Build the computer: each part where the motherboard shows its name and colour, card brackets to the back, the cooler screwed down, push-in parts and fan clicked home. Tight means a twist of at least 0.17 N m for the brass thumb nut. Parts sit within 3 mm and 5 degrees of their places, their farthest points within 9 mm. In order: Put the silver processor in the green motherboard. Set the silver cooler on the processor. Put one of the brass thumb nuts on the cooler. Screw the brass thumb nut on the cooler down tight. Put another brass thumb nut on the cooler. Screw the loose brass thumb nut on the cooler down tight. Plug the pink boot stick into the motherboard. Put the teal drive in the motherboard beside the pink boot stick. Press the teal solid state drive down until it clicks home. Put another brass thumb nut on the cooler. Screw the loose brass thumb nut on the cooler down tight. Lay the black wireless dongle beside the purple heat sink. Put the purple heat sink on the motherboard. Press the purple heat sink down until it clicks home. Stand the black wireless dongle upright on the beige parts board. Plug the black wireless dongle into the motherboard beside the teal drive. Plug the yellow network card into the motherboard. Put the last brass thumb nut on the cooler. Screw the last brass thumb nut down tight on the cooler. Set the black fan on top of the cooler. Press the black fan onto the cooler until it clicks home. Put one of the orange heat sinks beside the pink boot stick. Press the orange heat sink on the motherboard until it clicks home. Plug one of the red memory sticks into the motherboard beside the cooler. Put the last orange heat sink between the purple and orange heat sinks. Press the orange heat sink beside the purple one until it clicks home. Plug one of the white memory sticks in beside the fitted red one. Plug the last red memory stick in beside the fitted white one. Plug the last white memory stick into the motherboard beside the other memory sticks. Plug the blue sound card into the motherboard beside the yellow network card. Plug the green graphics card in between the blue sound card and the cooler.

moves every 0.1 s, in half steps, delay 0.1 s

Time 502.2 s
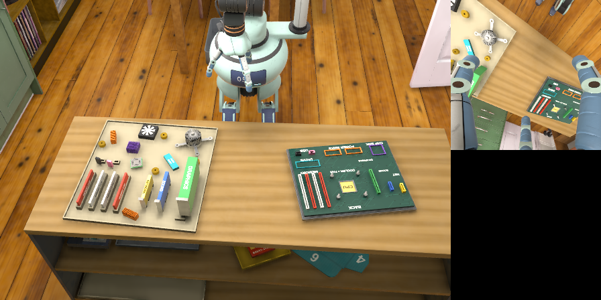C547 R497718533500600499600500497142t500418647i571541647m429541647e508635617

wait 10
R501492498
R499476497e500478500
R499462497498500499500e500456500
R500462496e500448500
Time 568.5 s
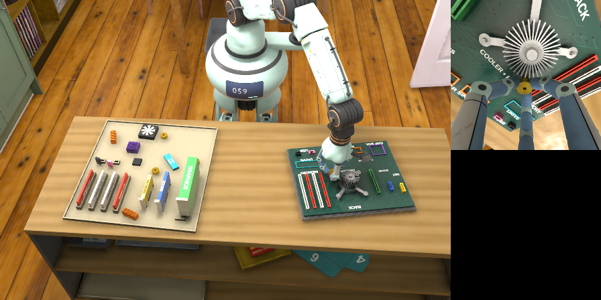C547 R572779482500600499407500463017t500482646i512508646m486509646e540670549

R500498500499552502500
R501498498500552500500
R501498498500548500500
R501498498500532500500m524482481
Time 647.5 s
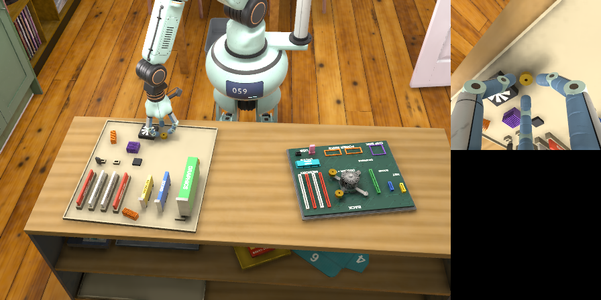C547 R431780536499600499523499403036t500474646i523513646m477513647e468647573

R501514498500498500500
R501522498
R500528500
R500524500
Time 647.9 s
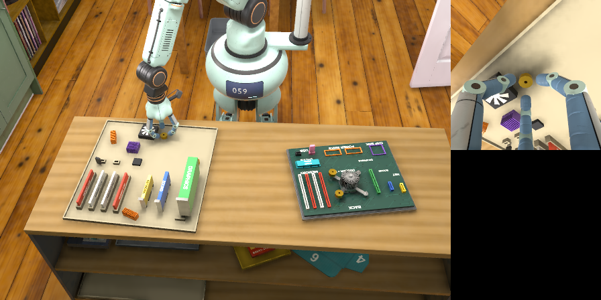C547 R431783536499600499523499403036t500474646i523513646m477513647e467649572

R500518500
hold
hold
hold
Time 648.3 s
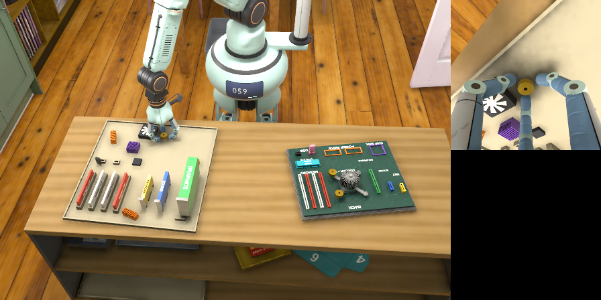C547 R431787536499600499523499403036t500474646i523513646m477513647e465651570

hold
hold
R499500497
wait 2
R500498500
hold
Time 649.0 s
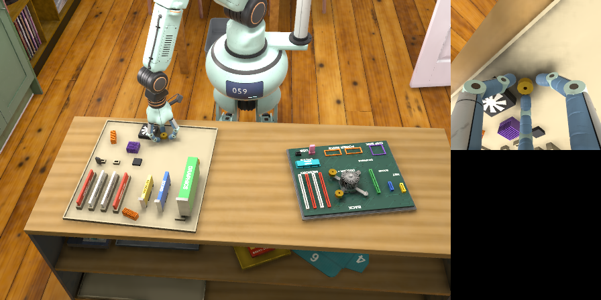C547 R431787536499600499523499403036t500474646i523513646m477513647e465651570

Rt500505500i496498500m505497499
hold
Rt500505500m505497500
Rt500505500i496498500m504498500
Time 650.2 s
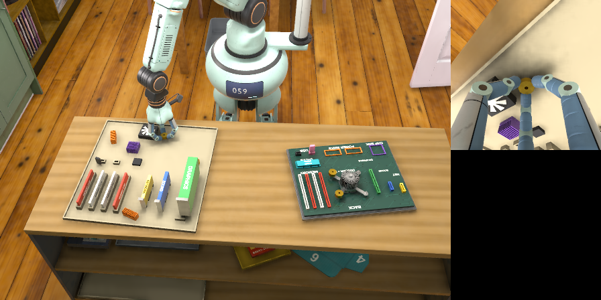C547 R431787536499600499523499403019t500483646i516509646m485509646e465651570

R502478501t500505498i493496497m506496497
R509470499
R522466494500498500500
R546470486500494500500m507496497
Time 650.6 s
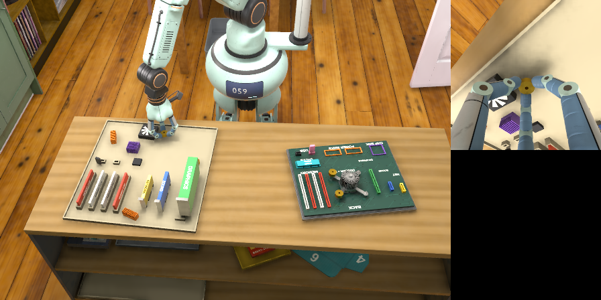C547 R432783536499600499523499403019t500483646i516510646m485509646e467649572

R571478479500490500500
R591484471500486500500
R603486468500482500500
R605488468501482498500
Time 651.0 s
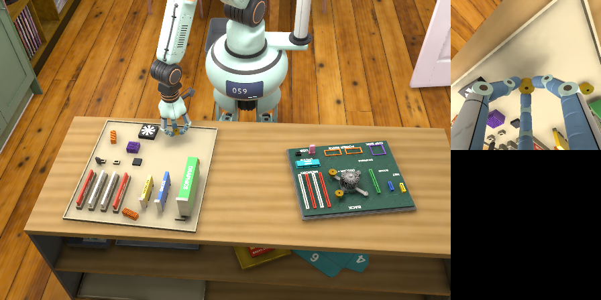C547 R446777531499600499530499405019t500483646i516510646m485509646e477644572

R605488468501482498500t500507498i491495496m509495496
R606488467498480499500t500508497i490494495m510494495
R606488467498480499500
R605488468501480498500t500508496
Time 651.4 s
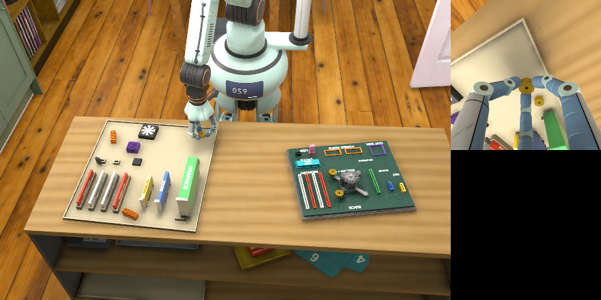C547 R469775524499600499544499410019t500483647i516509646m485509646e489641570

R606488467501480498500
R606488467501480498500
R606488467501480498500
R606488467499480497500
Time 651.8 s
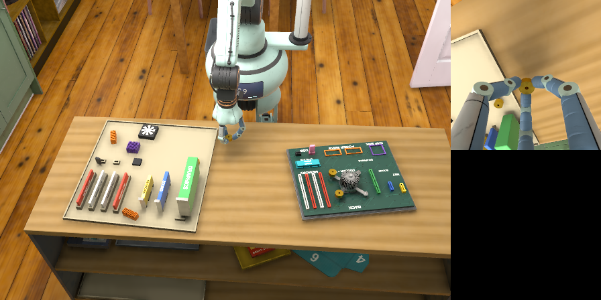C547 R493772516499600499557500418019t500484646i516510646m485509646e501640569

R606488467498480499500
R603488468500480500500
R606488467501480498500
R604490466501480498500
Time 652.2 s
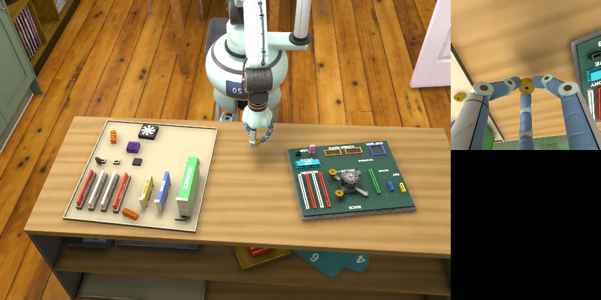C547 R516769509499600499568500427019t500484646i516510646m485509646e511641567

R606488465499480497500t500506498i491494496m508496496
R608488465499480497500i492495496
R608488467500480500500
R603490468500482500500t500506497m507496496
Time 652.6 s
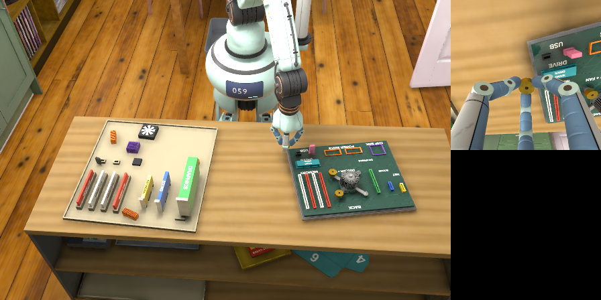C547 R539767501500600499579499438019t500483647i516509646m485509646e522645563

R604488466499482497500i493496496m506497497
R606488467499480497500
R606488467500480500500
R606490465500480500500
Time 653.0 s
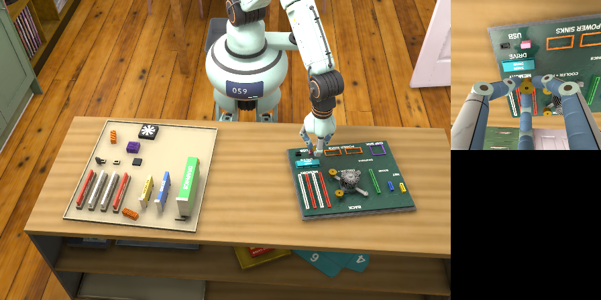C547 R562764494500600499587500450019t500483646i516510646m485509646e533652560

R604490466499480497500
R593498472499484497500i492495497m507496497
R579510475500486500500t500506497i491494496m508495496
R559530482500488500500t500505498i492495497m507496497
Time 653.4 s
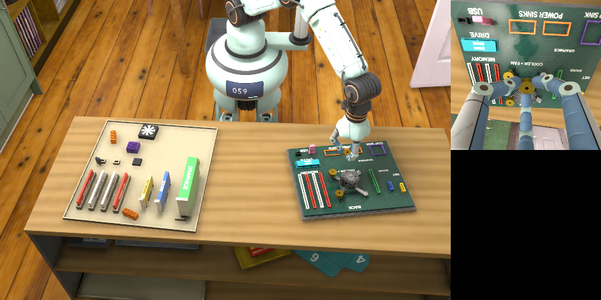C547 R584762487500600499593500463019t500483646i516510646m485509646e544663555

R537546487498492499500
R517542494t500507497i491495496m508495496
R505528498t500505498i493496497m507496497
R500514500
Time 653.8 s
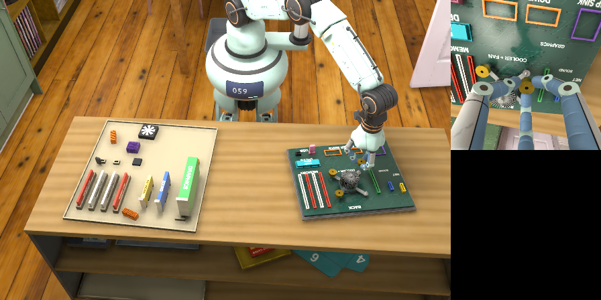C547 R593770484499600499595500469019t500483646i516509646m485509646e550673552

hold
hold
R498506499501498498500
R496512499
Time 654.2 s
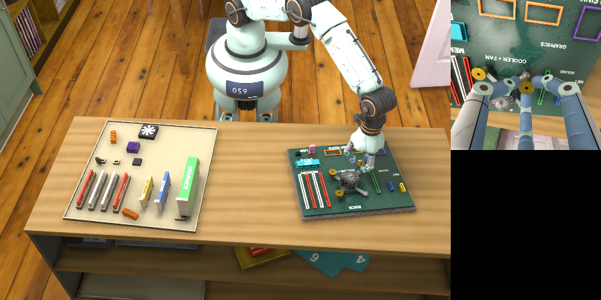C547 R593772484500600499595500469019t500483646i516510646m485509646e551674552

R496518499501500498500
R498518499501500498500
R500516500
R500514500
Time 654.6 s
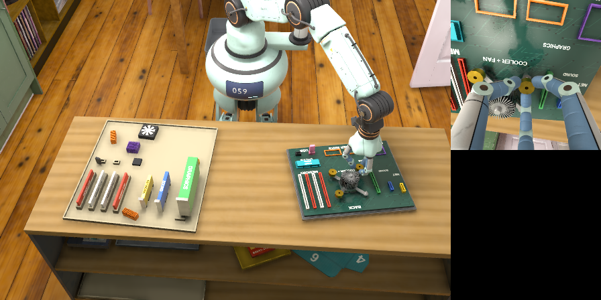C547 R593776484501600499595499469019t500483646i516510646m485509646e550675551

R500512500
R500510500
hold
Rt500506498i492495496
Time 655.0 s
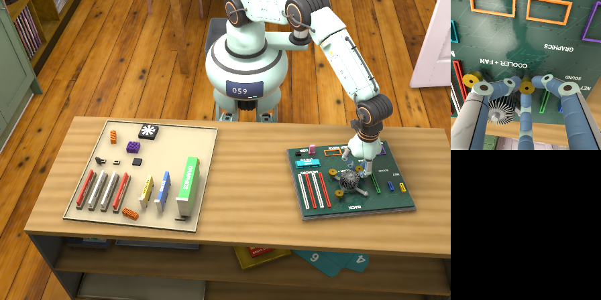C547 R593778484501600499595499469019t500483646i516510646m485509646e551676550

Rt500505498
hold
Rt500504498i494496497m505497498
Rt500501499i498499499m502499499
R500500500t500499500i501501500m499501500
Rt500497500i503502500m497502500
Rt500495500i504502500m496502500
Rt500490500i508504500m492504500
R500498500t500492500i505502500m494503500
Rt500495500
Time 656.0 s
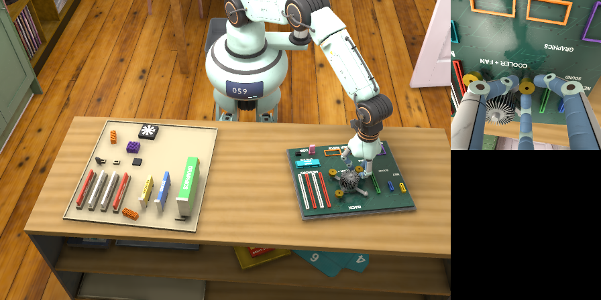C547 R593778484501600499595499469029t500478646i520512646m481511646e551676550

Rt500499500
R510500506
R527498519
R539496520
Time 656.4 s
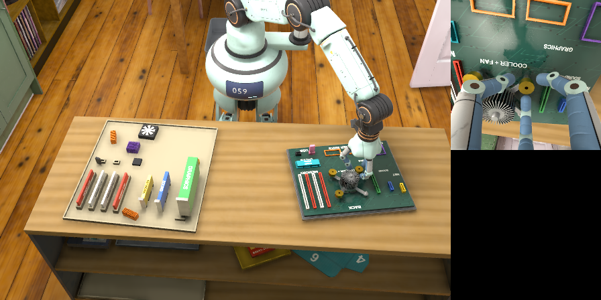C547 R594778484501600499595499469038t500473646i523513646m477514646e551676550

R543498504
R539500488
R529502475
R516502465
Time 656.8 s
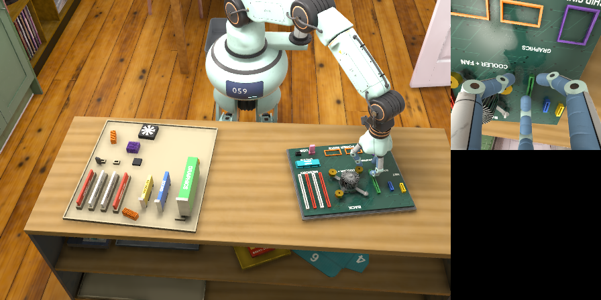C547 R602777486501600500595499469038t500472647i523513646m477514646e555680551

R500502461
R484502466
R471502476
R464500492t500498501
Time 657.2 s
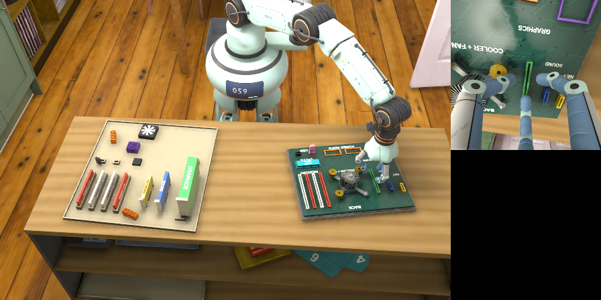C547 R603777479501600500595499469037t500475646i523513646m477514646e556688548

R462500509
R470500522t500496501
R480500533t500494502
R498500538
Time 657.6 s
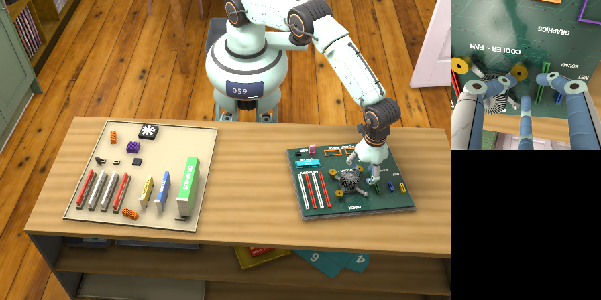C547 R596777479501600499595498469036t500475646i523513646m477514646e552682548

R516500536
R528500522t500501500
R536500508t500502499
R535500492
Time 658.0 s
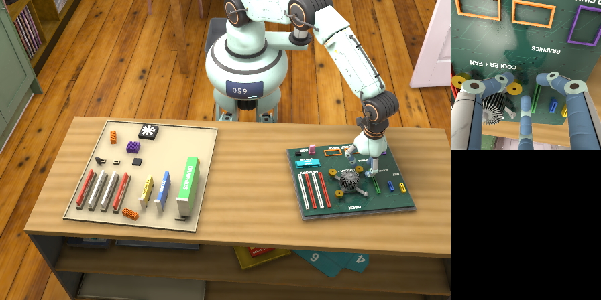C547 R598777486501600499595498469040t500470648i523513646m477514646e553677551

R529500477t500503499
R515502467t500504499
R500502461
R484502466
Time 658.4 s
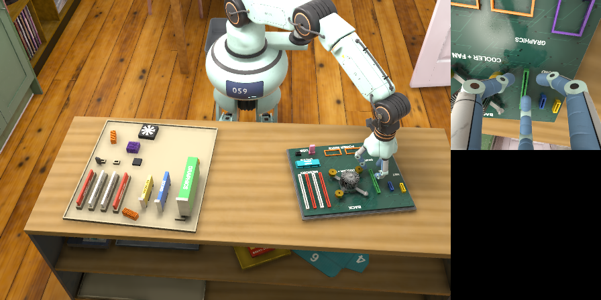C547 R605777483501600500595499469037t500474646i523513646m477514646e557685550

R471500476
R464500492t500498500
R466500510t500497501
R471500523
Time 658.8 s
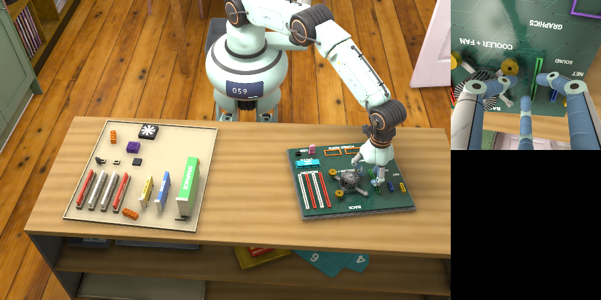C547 R599777478501600499595498469035t500477645i523513646m477514646e554687547

R480500535t500494502
R498500538t500495501
R516498534
R528500522t500501500
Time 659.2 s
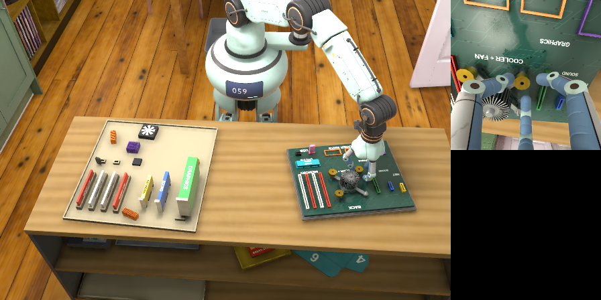C547 R595778483501600499595498470039t500471647i523513646m477514646e552678550

R536500508
R535502492
R529500477t500503499
R515500467t500504499
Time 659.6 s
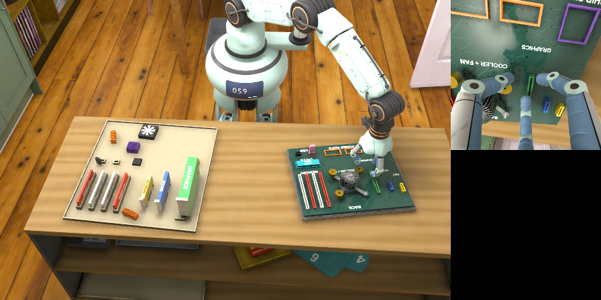C547 R602777486501600500595499469039t500470647i523513646m477514646e556680551

R500500461
R484502466
R471502476
R466500493
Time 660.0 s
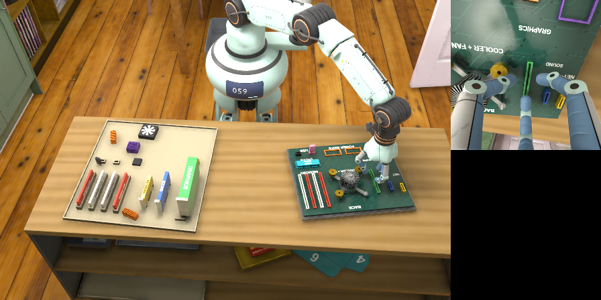C547 R603778479501600500595499469036t500476646i523513646m477514646e556688548

R464500509t500497500
R471500523t500495501
R482500536t500493502
R497500540t500494502
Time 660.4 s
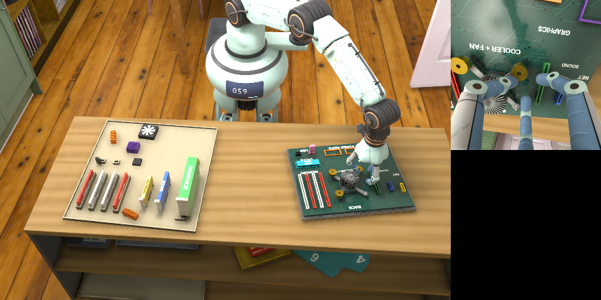C547 R596778479501600499595498469036t500476645i523513646m477514646e552682548

R516498534
R528500522t500501500
R534502507
R533500492t500503499
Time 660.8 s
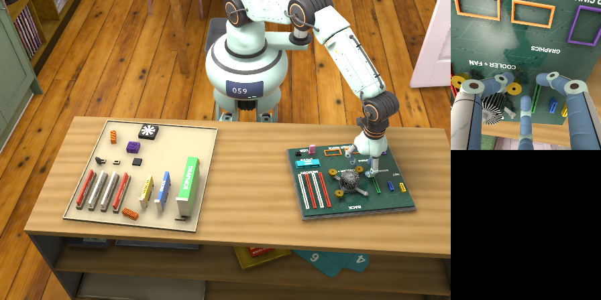C547 R599778486501600499595498469040t500470647i523513646m477514646e553677551

R529500477
R516502470
R500500461t500502499
R484502466
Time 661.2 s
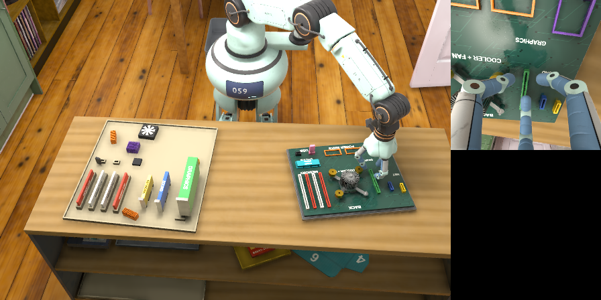C547 R605778483501600500595499469037t500474646i523513646m477514646e557685550

R471502476
R464500492t500498501
R464500509t500497502
R470500522t500495502
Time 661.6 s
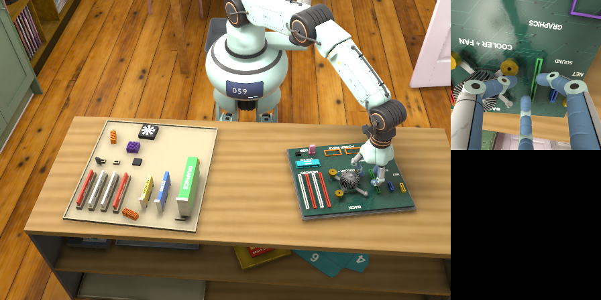C547 R600778478501600499595498469035t500477645i523513646m477514646e554687547

R482500536t500493503
R498500538t500495502
R516500534
R528500522t500501499
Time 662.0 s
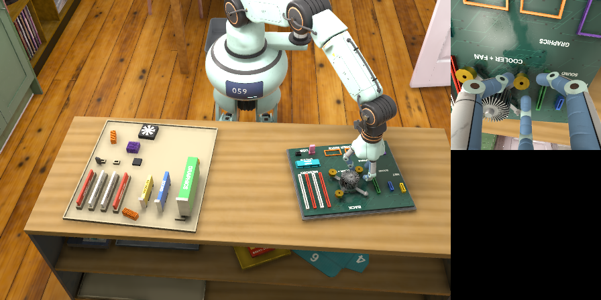C547 R596778484501600499595498470039t500471648i523513646m477514646e552678550

R534500507t500502499
R533500492t500503499
R529500477
R517502468t500504499
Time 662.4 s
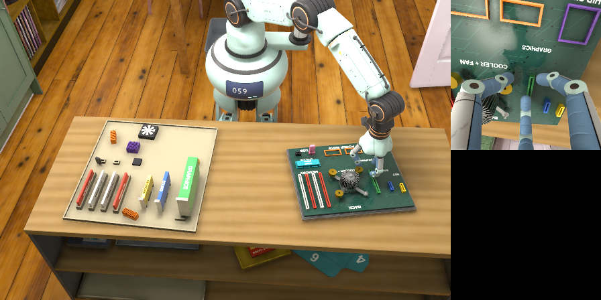C547 R602778486501600500595499469039t500470647i523513646m477514646e556680551

R500502461
R484502466
R472500478
R464500492t500498500
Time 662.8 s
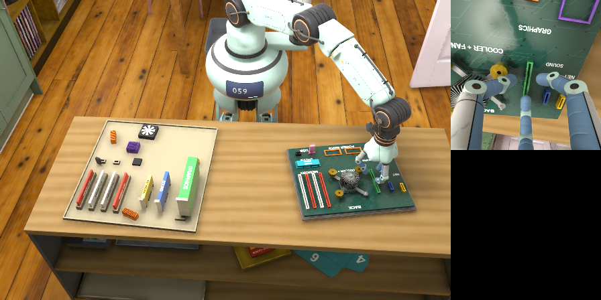C547 R603778479501600500595499469036t500476646i523513646m477514646e556688548

R464500509t500497500
R471500523t500494501
R482500536t500493502
R493502534t500494502
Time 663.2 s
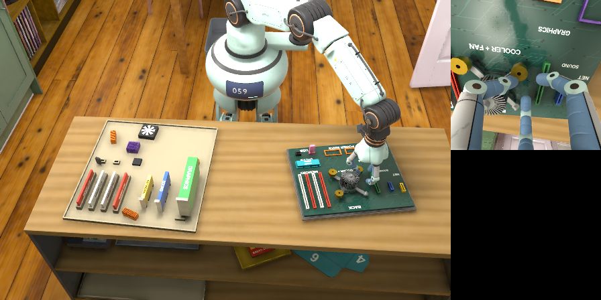C547 R596778479501600499595498469036t500476645i523513646m477514646e552682548

hold
Rt500500501
R498500499t500502500
hold
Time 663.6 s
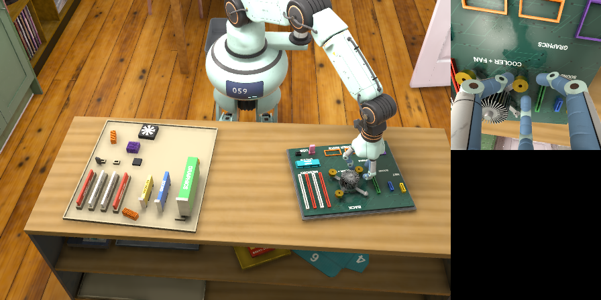C547 R595778484501600499595499469039t500471647i523513646m477514646e552678550

hold
R513498511
R524498520
R533500515
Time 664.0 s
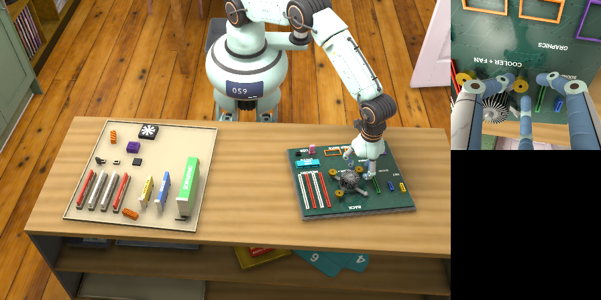C547 R596778485501600499595499469039t500472647i523513646m477514646e552677550

R536500501t500502499
R533500483t500503499
R524500471
R508502464
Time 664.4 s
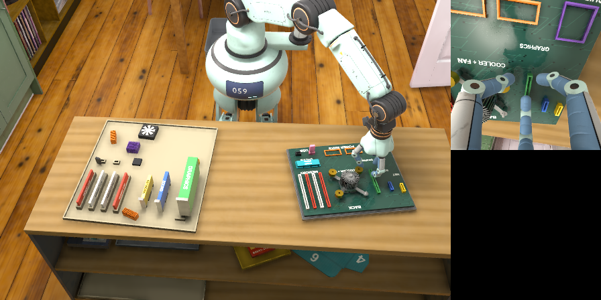C547 R603778485501600500595499469038t500472647i523513646m477514646e556681551

R491502462
R478502474
R467502485
R465500501t500498501
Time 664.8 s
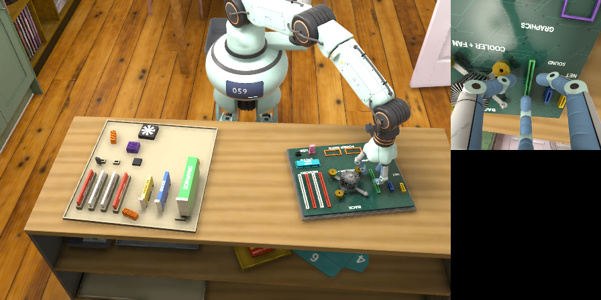C547 R602778478501600500595499469036t500476646i523513646m477514646e556688548

R466500516t500495501
R475500531t500493502
R489500539t500493502
R509500538t500496501
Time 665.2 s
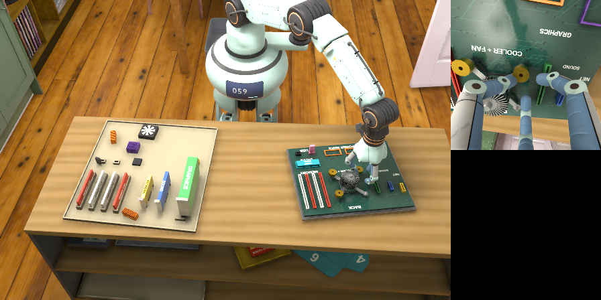C547 R595778480501600499595498469037t500474646i523513646m477514646e552681548

R523500529t500499500
R531500514t500501500
R534500501t500503499
R532500485
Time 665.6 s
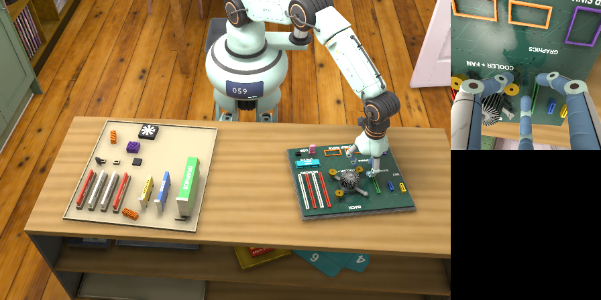C547 R599778486501600499595499469040t500470647i523513646m477514646e554678551

R524500473t500503499
R510500465t500504499
R492502460t500502500
R478502470
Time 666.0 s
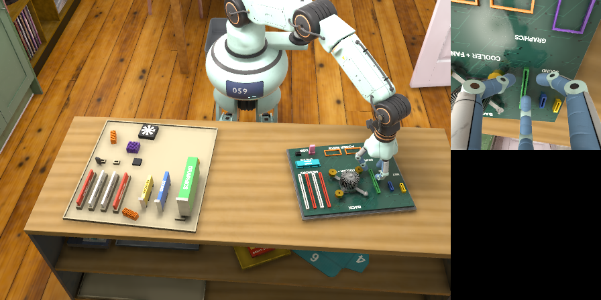C547 R605778482501600500595499469037t500474646i523513646m477514646e557686549

R467502485
R464500503t500498501
R466500516t500496501
R475500531t500493502
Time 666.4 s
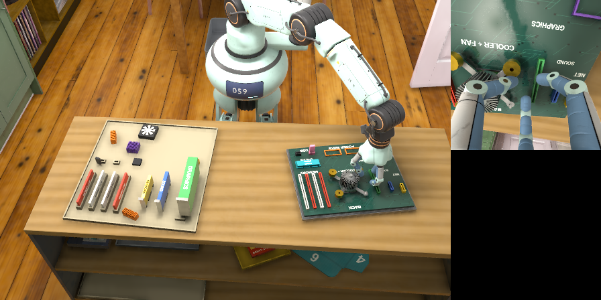C547 R599778478501600499595498469034t500479645i523513646m477514646e554686547

R489500539t500492502
R509500538t500496501
R523498529
R532500513t500501500
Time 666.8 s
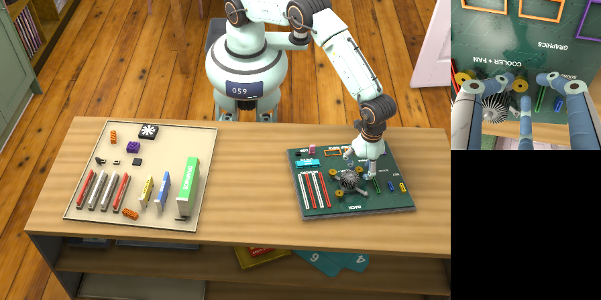C547 R596778485501600499595498470039t500471647i523513646m477514646e552678550

R536500501t500502499
R532502485t500503499
R524500471t500504499
R508502464
